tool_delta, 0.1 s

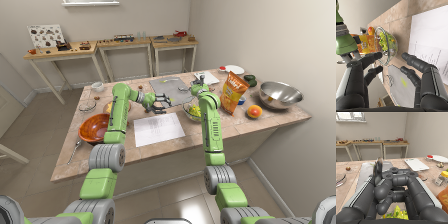R 163 421 674, -9 19 98, 99 -4 10, 0, tips 21 26 116, 18 -12 78, -18 -15 83, -18 18 115. L -10 494 543, 83 53 18, -52 85 -11, 42, tips 19 29 147, 18 -29 147, -18 -29 147, -18 29 147. Base. Head 0 45. Camera 643, 0 71 71, 100 0 0

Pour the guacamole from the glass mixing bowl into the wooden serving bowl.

R487520498498498493500t499506490i500496503m500495500r500508487 L500500500500500500499t500499500i500500500m500500500r500500500 B500500500
